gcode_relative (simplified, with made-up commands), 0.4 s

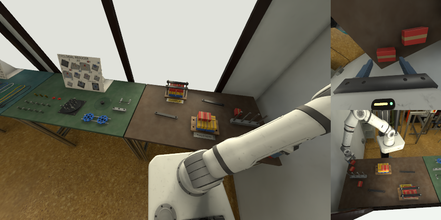R 152 -539 61, -10 -12 -99, 73 -68 1, 76. Base. Camera -2 143 741, 61 -5 -79, -9 -100 0

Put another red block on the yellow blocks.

G91 G1 X2.1 Y-1.3 Z-20.7
